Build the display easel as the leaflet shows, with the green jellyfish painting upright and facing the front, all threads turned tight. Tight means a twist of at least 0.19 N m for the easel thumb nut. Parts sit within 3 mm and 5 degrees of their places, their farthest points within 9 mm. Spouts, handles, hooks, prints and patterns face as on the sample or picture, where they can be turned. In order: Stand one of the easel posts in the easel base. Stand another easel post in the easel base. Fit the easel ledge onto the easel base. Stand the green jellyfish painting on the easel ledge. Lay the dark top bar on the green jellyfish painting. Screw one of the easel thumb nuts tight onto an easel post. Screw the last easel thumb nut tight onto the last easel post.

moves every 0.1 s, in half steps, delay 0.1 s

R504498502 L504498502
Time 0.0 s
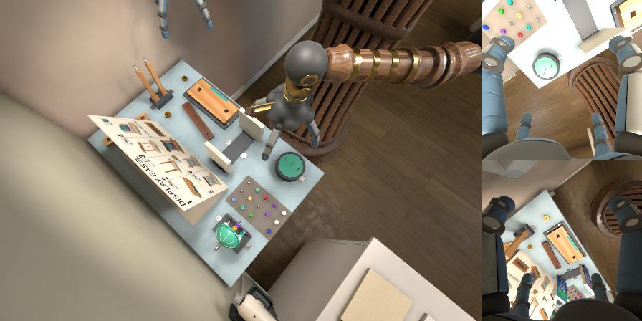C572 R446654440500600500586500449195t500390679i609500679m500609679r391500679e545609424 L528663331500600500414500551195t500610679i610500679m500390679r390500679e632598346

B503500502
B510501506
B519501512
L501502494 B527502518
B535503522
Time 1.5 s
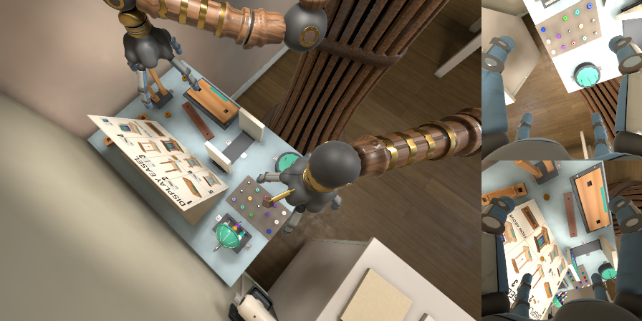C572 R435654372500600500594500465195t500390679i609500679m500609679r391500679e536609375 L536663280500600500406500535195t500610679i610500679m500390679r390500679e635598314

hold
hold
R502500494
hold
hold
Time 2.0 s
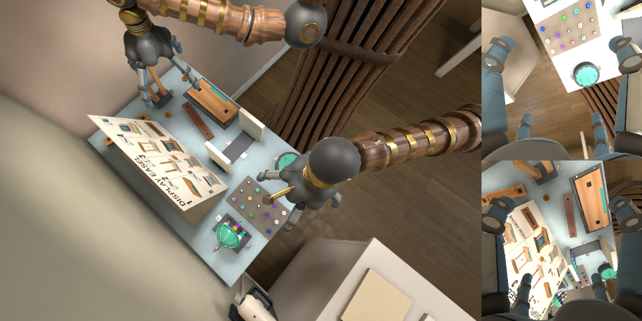C572 R435654373501600500594499465195t500390679i609500679m500609679r391500679e536609375 L536663281500600500406500535195t500610679i610500679m500390679r390500679e635598314

hold
hold
hold
R502498504500504500500 L503498502
R499496509500518500500
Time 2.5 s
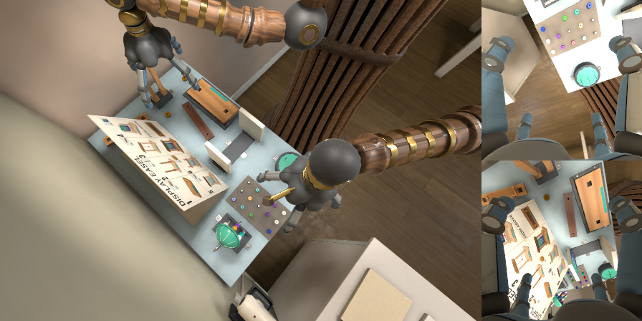C572 R435654373500600500594500465195t500390679i609500679m500609679r391500679e536609375 L536663281500600500406500535195t500610679i610500679m500390679r390500679e635598314

R494492518500536500500
R492490529499548502500
R492488531500552503500e487488473
R494490528502544501500
R499492519500528500500
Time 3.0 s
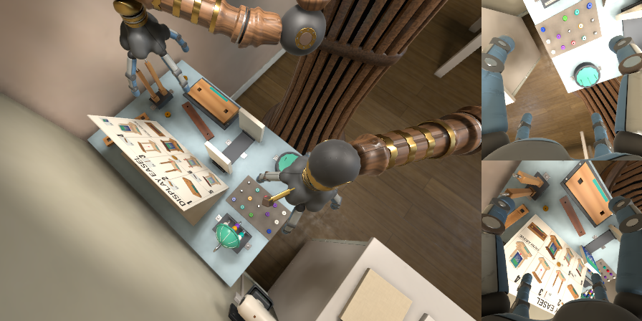C572 R433652379500600500574500433195t500390679i609500679m500609679r391500679e534606369 L536663281500600500406500535195t500610679i610500679m500390679r390500679e635598314

hold
R503498502
hold
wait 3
R504496501
R506496502
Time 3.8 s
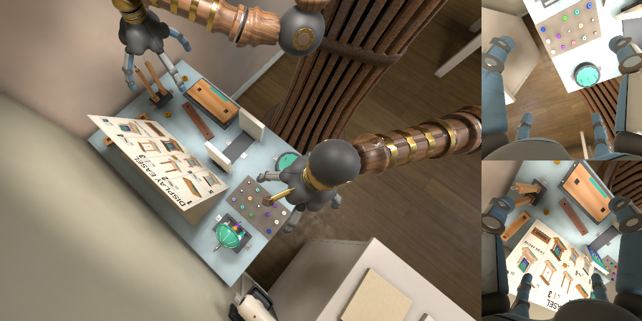C572 R432651381500600500568500427195t500390679i609500679m500609679r391500679e532605367 L536663281500600500406500535195t500610679i610500679m500390679r390500679e635598314

hold
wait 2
Ri502500499r497500499
Ri512500495r488500495
Ri521500490r479500490
Ri529500484r472500484
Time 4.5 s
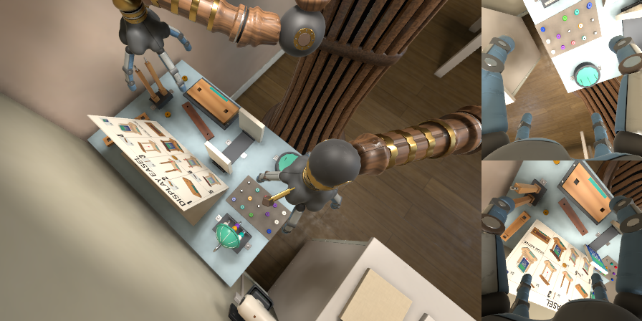C572 R433651381500600500568500427195t500390679i612500678m500609679r387500678e533605367 L536663281500600500406500535195t500610679i610500679m500390679r390500679e635598314

Ri521500487
Ri516500488r485500489
Rr491500493
hold
hold
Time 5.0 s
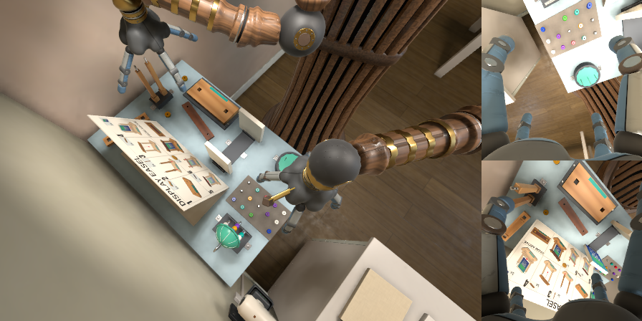C572 R433651381500600500568500427195t500390679i644500660m500609679r357500660e533605367 L536663281500600500406500535195t500610679i610500679m500390679r390500679e635598314

R496500509500516500500t500505500i501500499m500495500 L524498505500502500500t500494500i494500500m500506500r506500500
R488502516500534500500t500511500m500489500 L549500508500506500500t500489500i489500500m500511500r511500500
R484502523500550500500t500512500m500489500 L571500515500510500500t500489500i488500500m500512500r512500500
R484504525502558501500t500509500m500489500e471470452 L586500521500514500500t500491500i489500500m500511500r511500500
R486504522502556501500t500506500m500489500 L584500521500514500500t500494500i489500500m500511500r511500500
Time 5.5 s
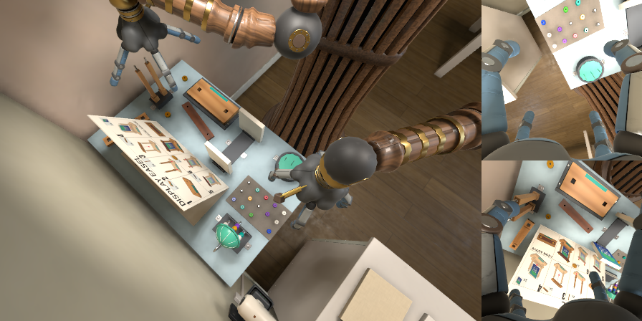C572 R430652383500600500550499413179t500401679i646500658m500599679r354500658e529603362 L545663282500600500408500539179t500600679i599500679m500401679r401500679e642602319

R488502516502550501500t500505500m500489500 L574500517501514498500t500495500i489500500m500511500r511500500
R489502515502546501500t500505500m500489500 L567500517501514498500t500495500i489500500m500511500r511500500
R489502515502544501500t500507500m500489500e479474468 L564500517500512497500t500493500i489500500m500511500r511500500
R491502513502540501500t500508500m500489500e479474468 L561500515500512497500t500492500i489500500m500511500r511500500
R492502511499538502500t500508500m500489500 L557500514500514497500t500491500i489500500m500511500r511500500e535506523
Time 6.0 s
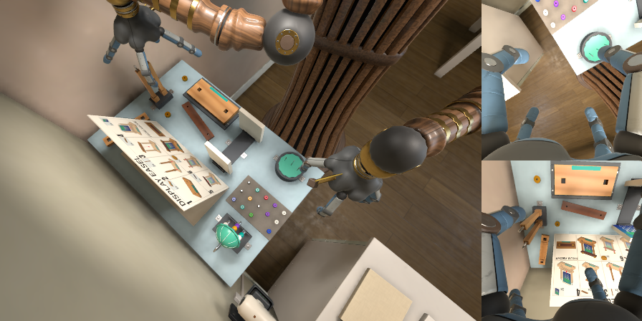C572 R426653388501600500503500400153t500410679i646500658m500583679r354500658e522596352 L564663287499600500414499551153t500590679i583500679m500417679r417500679e656610336

R495500511499538502500t500508500m500489500 L557500514501514498500t500491500i488500500m500512500r512500500e551494495
R495500511502538501500t500508500m500489500 L561498512501514498500t500491500i488500500m500512500r512500500e572480469
R492502511502544501500t500508500m500488500 L571500515501516498500t500491500i488500500m500512500r512500500e594464449
R489502515502552501500t500508500m500488500 L581500517502518497500t500491500i488500500m500512500r512500500e599460459
R490502517500558500500t500508500m500488500 L589500520502520497500t500491500i489500500m500511500r511500500e596462481
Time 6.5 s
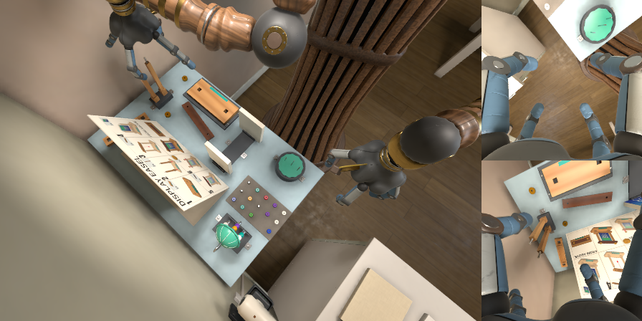C572 R423654391500600500465500406124t500423679i646500658m500567679r354500658e516589345 L579663291499600499422500562121t500576679i566500679m500434679r434500679e674607336

R486502519500568500500t500510500m500487500 L600500526501526498500t500488500i495500500m500505500r505500500e605458495
R482504521502576501500t500511500m500487500 L612500530503530500500t500488500i496500500m500504500r504500500e617448499
R481506523502580501500t500512500m500487500 L619500530503528500500t500488500e619440503
R481506523502582501500t500512500m500487500 L620500528503526500500t500493498i486500497m500514497r514500497
R481508523502582501500t500513500m500487500 L619500527503526500500t500498500i499500500m500501500r501500500
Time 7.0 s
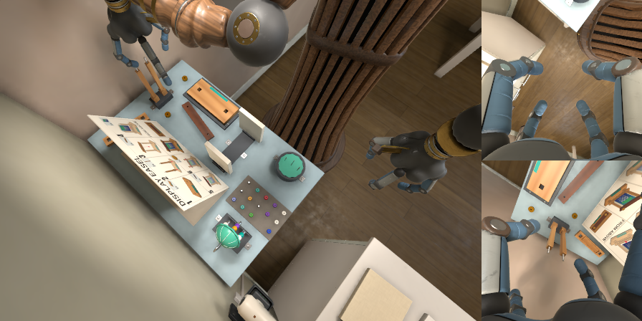C572 R418656396501600500414500449089t500439679i646500658m500548679r354500658e503578338 L606663297499600499439501579094t500558679i556500679m500444679r444500679e705594335

R480508525500580503500t500513499m500488499e449454488 L616500527501524498500t500499500
R478510526500580503500t500513499m500493499e446454493 L607500526501520498500i506500501m500494501
R477514525500582500500t500513500m500495500e447460498 L592500523503514500500
R478518524500580500500t500512500e449466502 L569500518503510500500e554436497
R479522522502574501500t500500499m500497500e455470504 L545498513501506498500e537440473
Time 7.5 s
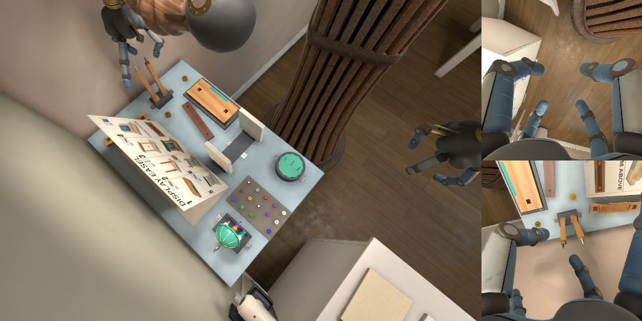C572 R412659402500600500403500525055t500459679i646500658m500533679r354500658e488566336 L635663304499600499456500590090t500555679i554500679m500446679r446500679e731574343

R484528515502558501500t500507497i496500503m500487495r502500502e467480508 L522498506e515466476
R489536512502542501500t500503500i500500499m500500499r501500500
R496546509500522500500t500502501i501500499
R501552506t500501502m500506502r499500499
R502554504t500503499i499500501m500495498r498500498
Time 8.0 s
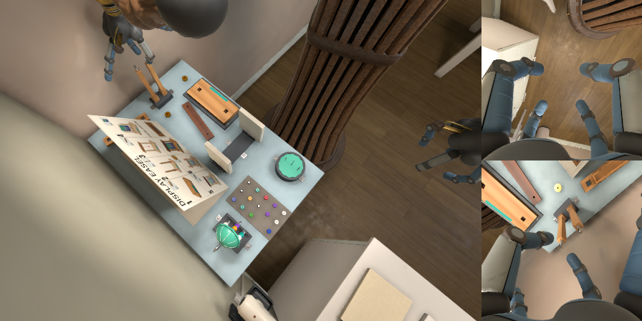C572 R408668406501600500426500568042t500467678i645500658m500529677r358500661e479563339 L641663305500600500458500591090t500555679i555500679m500445679r446500679e737566339

R503552502500498503500t500509495i494500505m500485493r501500500e505522514
R502548501t500501500i501500500m500502501r495500496
R500538500t500498502r495500496
R502520501r495500496 L502500501
Rr496500496
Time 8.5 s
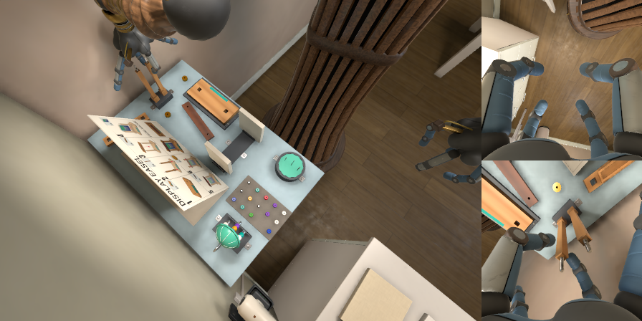C572 R408682406500600501426500567038t500470678i645500658m500528677r358500661e479569344 L641663305500600500458500591090t500555679i555500679m500445679r446500679e737566339

hold
Rr498500498
Rr495500496
hold
R499500502r497500497
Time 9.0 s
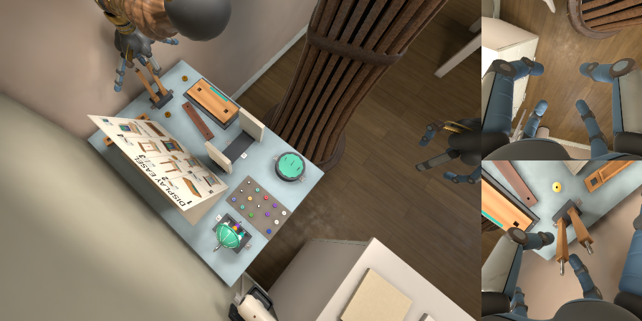C572 R408683406500600501426500567044t500468679i647500657m500532679r357500660e480570344 L641663305500600500458500591090t500555679i555500679m500445679r446500679e737566339

R498500503 L502498504
hold
hold
Rt500501500
Rt500505500m500495500
Rt500505500
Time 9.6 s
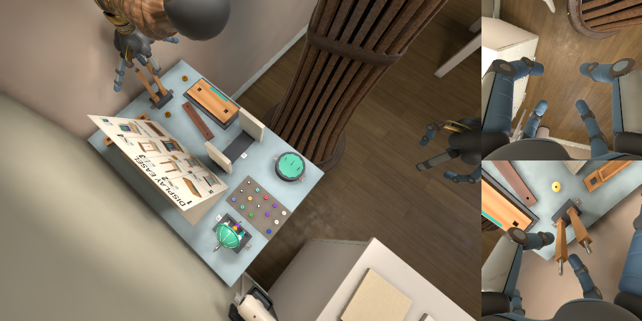C572 R408683406500600500426500567043t500469679i647500657m500532679r354500657e480570344 L642663306500600500458500591090t500555679i555500679m500445679r446500679e737566340

Rt500505500m500495500
Rt500505500m500495500
Rt500505500m500495500
Rt500505500m500495500
Rt500505500m500494500
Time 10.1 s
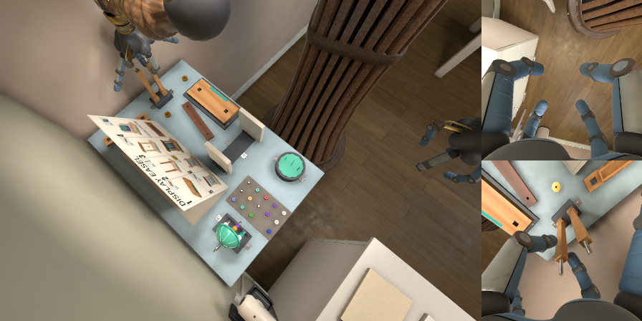C572 R408683406500600501426500567028t500477679i647500657m500525679r354500657e480570344 L642663306500600500458500591090t500555679i555500679m500445679r446500679e737566340

Rt500505500m500495500
Rt500505500m500494500
Rt500505500m500494500
Rt500505500m500494500
Rt500502499m500497498
